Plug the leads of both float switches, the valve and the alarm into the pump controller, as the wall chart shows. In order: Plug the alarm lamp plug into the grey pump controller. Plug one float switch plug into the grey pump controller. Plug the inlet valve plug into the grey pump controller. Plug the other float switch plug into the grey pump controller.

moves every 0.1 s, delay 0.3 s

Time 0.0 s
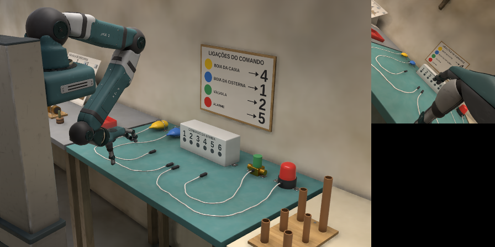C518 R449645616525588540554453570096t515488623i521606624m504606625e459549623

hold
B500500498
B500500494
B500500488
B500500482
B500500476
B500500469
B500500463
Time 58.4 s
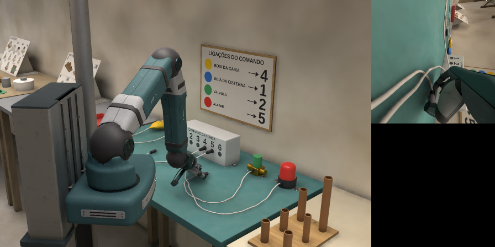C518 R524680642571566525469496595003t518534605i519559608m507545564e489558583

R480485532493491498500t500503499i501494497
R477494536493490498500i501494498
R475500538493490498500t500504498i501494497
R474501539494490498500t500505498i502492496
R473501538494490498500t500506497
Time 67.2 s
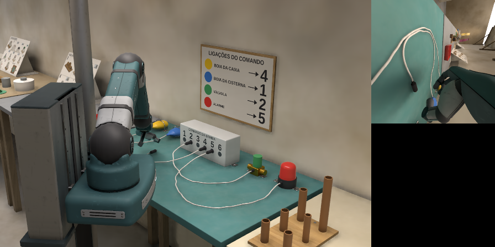C518 R469672701555567550431503573016t517525606i517569608m506543574e459570597

hold
hold
hold
hold
R501503500501501501500
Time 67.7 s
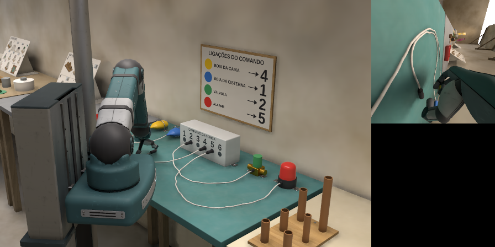C518 R468676701555566551432500573016t517525606i517569608m506543574e459572597

R503506501502501501500
R505511502502502502500
R505514503502502502500
R504515502502502502500
R502514501t501504500i501495500
R500509500501500500500
R499505500t500504500i500495500
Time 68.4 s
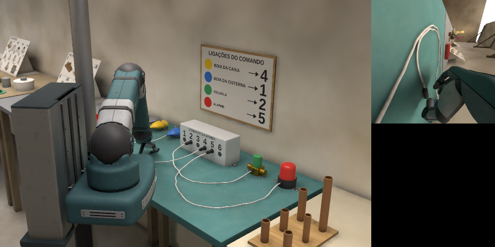C518 R470681702554566552434496575016t517525606i517569608m506543574e460577599

Ri500495500
Rt500502500i500495500
R500501500t501502500i501494500
Rt501503500i501494499
R500502500t501504500i501494499
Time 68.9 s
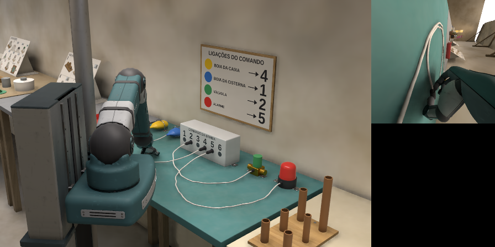C518 R470684703554566552434495575008t517529606i518562608m506543574e460580600

Rt501502500i500499499
Rt501502499i501496498m500500499
Rt501506497i501493496m500500497
R500503500t502508496i502490494
Rm500500497
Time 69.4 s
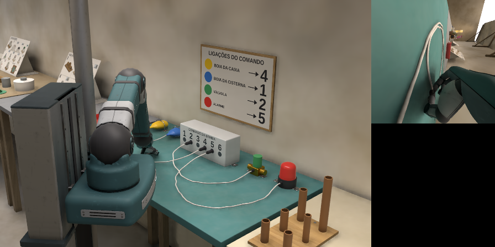C518 R470684703554566552434495575003t517532606i518558608m506543574e460580600

Rt501509496i502489494m500500497
Rm500500497
Rm500500497
hold
R501502500m500500497
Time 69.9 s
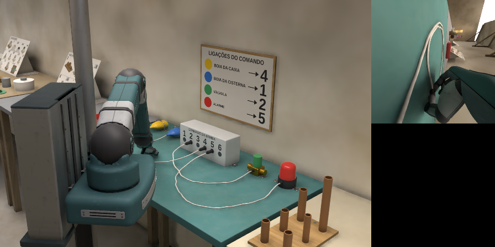C518 R470684703554566552434495575002t517533606i518558608m506543569e460580600

R500498500
R500492500499499499500m500500497
R503481499497499497500t501507496i502490494m500501498
R509472497494498496500t501504498i502492496m500501498
R520475493490498493500t500503498i501493496
R530483491488498492500m500501499
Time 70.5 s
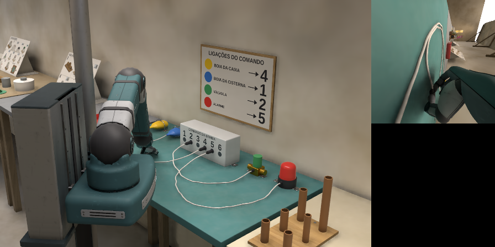C518 R470682703554566552433496575002t517533606i518558609m506544564e460577599

R538491494487499492500t500504498i501492496
R541496500488499493500t500505497i502491495
R540500509492501495500t500507497i502490495
R536501515495502498500t500505497i502491495
R528500517498503499500t500507497i502490495
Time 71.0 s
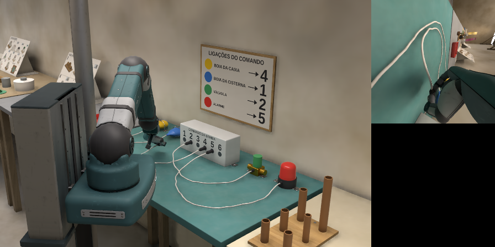C518 R483673700561567541432518571003t518533606i518558609m506545563e466570596

R520500514t500508496i502490494
R512500509t500509495i502489493
R506500505500501500500t500507496i501490494
Rt500504498i500493496
Rt500502498i500494496
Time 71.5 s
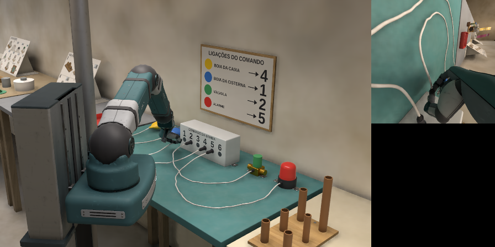C518 R498674706565568535435525572003t518533606i519557609m506545563e472578598

R500500500501500500500
hold
hold
R500499499
hold
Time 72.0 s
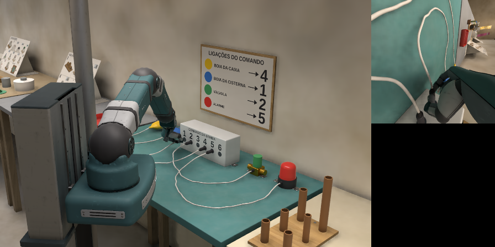C518 R499674707565567535435525572003t518533606i519558609m506545563e472579598

hold
R502499502
R503499504501500499500
R504500504
R503500502
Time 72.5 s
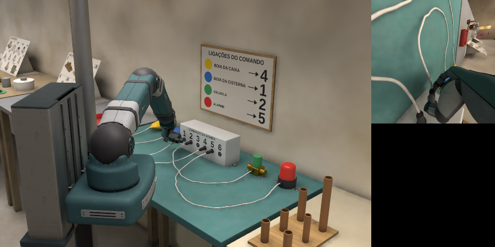C518 R499674707565567535435525572003t518533606i519558609m506545563e472579598

R503500502
hold
R501500501
Rt499504498i500492496
Rt499505498i501492496
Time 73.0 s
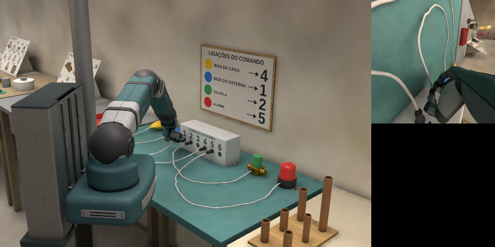C518 R501673709566567536436525573003t518533606i519558608m506545563e472581599

Rt499506497i501491495
Rt500509495i503488493
R501499501t500514492i503484490m500500501
R502499501t501517490i502481487
R502500502t501519488i499481486
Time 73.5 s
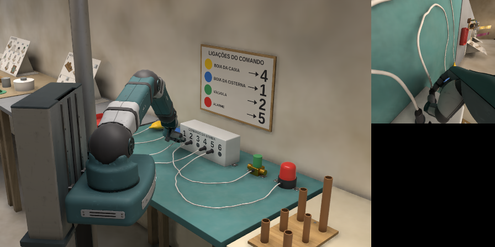C518 R501673709566567536436525573003t518533606i518558608m506545563e472581599

R503499503500499499500t503519488i502480485
R504497503m500500499
R505497504500500499500
R507497505
R508498505
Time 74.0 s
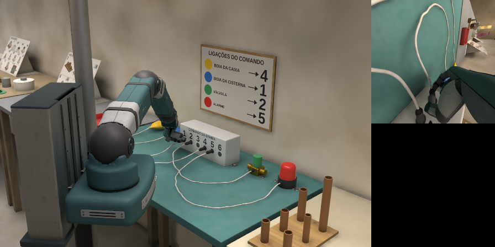C518 R501674709566566535436525572003t517533607i519557609m506545563e473581599

R508499505
R509499505499501500500
hold
hold
hold
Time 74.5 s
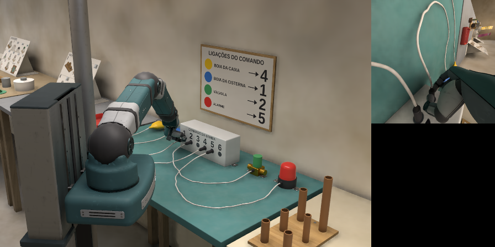C518 R502673711566566535436526572003t520533607i519557608m506545562e473583599

R502500500501500500500
R499500497
R498500497
R498500497500500500500
hold
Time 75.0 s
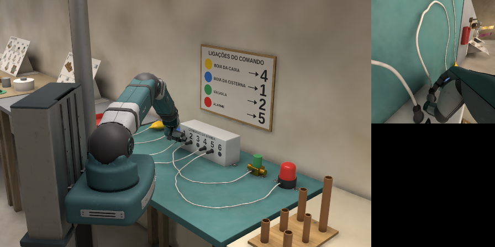C518 R502673710566566535435526572003t520533607i519557608m506545562e473583599

R500500498
R499500498t501515490i503484489
R499500499t500506497i501494497
Rt500499500i500501500
R500500499t500496501i499503500
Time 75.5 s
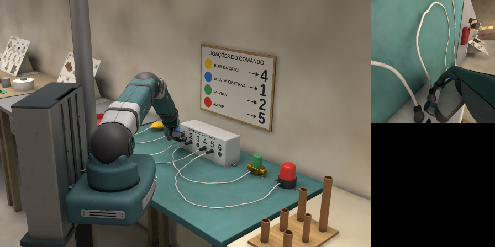C518 R502673710566566535435526572003t519534607i519557609m506545562e473583599

Rt500494501i499505500
R500499499t498490500i498513499m500499505
R499498499t499493500i499510499m500498507
R497496498500499500500t499497499i500506499m500499508
R495494497t500501499i500500499m500500506
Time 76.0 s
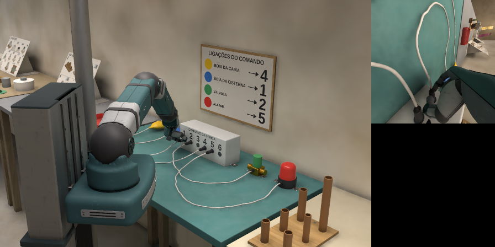C518 R502673710566566535435526572012t518527608i518564609m506545564e473582599

R488487493500498500500m500500505
R481480489500497500500t499495500i499506500
R476473486500497500500t498489503i498511503
R474471485500497500500
R475470484499497500500
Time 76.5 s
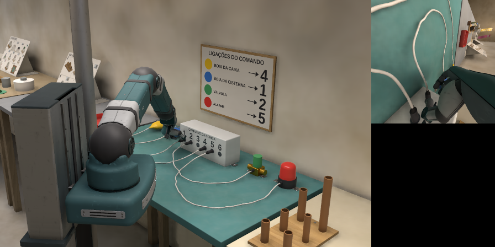C518 R497668707565566537434527570019t517523607i517570608m506543574e471575597

R475469484499497500500
R476469485500497500500
R478471486500497500500
R482476488499497500500
R487482491499498500500
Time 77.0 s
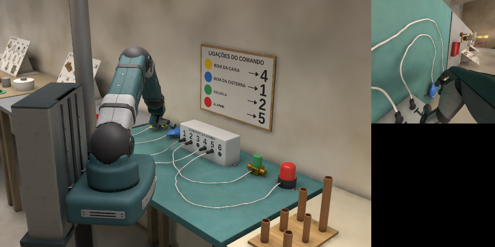C518 R484653700563566541429526566033t516513610i515580610m506543574e465557590

R492489494
R496495497
hold
hold
R500500500500500500500
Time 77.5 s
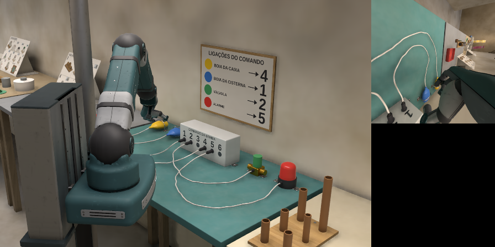C518 R478645696562566543427527563033t516513610i515580610m506543574e462549585

hold
hold
hold
hold
hold
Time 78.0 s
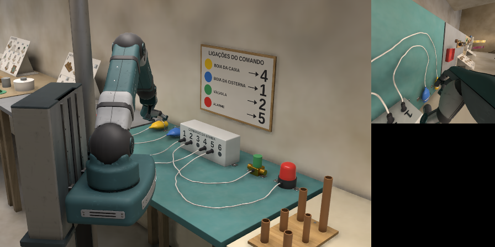C518 R478645696562566543427527563033t516513610i515580610m506543574e462549585

hold
hold
hold
hold
hold
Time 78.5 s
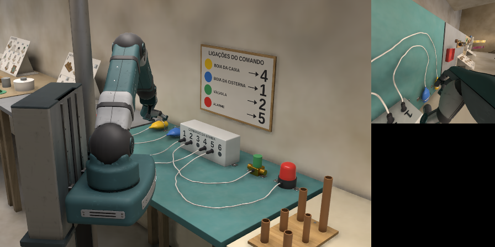C518 R478645696562566543427527563033t516513610i515580610m506543574e462549585

done
